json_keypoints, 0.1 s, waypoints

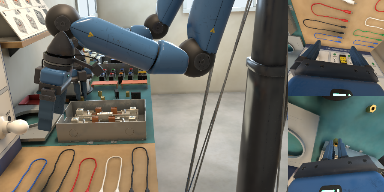R 565 -178 78, 0 0 -100, -85 -53 0, 16. L 526 305 203, 24 5 -97, -1 100 5, 94. Base. Camera 303 926 475, 0 -94 -35, -100 1 -3
{"right": {"points": [564.2, -177.4, 197.7, 579.8, -168.5, 77.8, 549.5, -187.5, 77.7]}, "left": {"points": [496.9, 299.1, 318.9, 525.3, 361.9, 205.3, 526.1, 248.1, 199.7]}, "base": [0.0, 0.0, 0.000]}

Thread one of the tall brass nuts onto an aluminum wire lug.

{"right": {"points": [556.9, -152.7, 230.6, 563.6, -145.9, 110.6, 549.3, -159.8, 110.6]}, "left": {"points": [497.5, 300.6, 319.0, 525.7, 363.0, 205.1, 526.5, 249.1, 200.0]}, "base": [0.1, 0.3, 0.000]}
